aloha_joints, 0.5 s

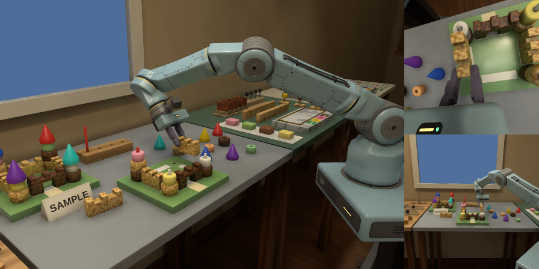R joints 0 61 -22 55 -14 132 -27, 640 -21 101, -48 42 -77, 67 75 0, 20. Torso joints 509. Camera 609 892 439, -4 -94 -33, -100 4 1
[-0.001, 1.059, -0.377, 0.956, -0.236, 2.307, -0.464, 0.28, 0.509]

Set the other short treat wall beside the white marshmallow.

[-0.013, 1.107, -0.396, 1.001, -0.123, 2.173, -0.420, 0.25, 0.509]
